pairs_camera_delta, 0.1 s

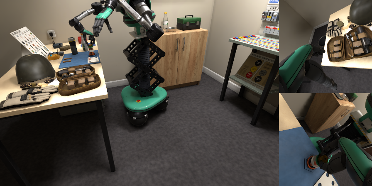R -445 -440 1458, 6 87 50, 74 -37 57, 20, tips 16 28 124, 24 60 126, 6 65 125, -10 43 56, -22 42 51. L -220 -367 989, 5 87 50, 69 -39 61, 96, tips 15 12 123, 21 -106 124, 4 -106 125, -12 -107 122, -28 -104 102. Base. Camera 1207, -5 -86 -51

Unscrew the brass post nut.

R: position x=-1 y=+0 z=-1 rotation rx=+0.3 ry=-0.8 rz=-0.1 grip=+3 thumb thumb_x=+0 thumb_y=-1 thumb_z=+0 index index_x=+0 index_y=+2 index_z=+0 middle middle_x=+0 middle_y=+2 middle_z=+0 ring ring_x=+0 ring_y=-1 ring_z=+0 little little_x=+0 little_y=+0 little_z=+0 | L: position x=+0 y=+0 z=+0 | base forward=+0 left=+0 turn_left=+0.0
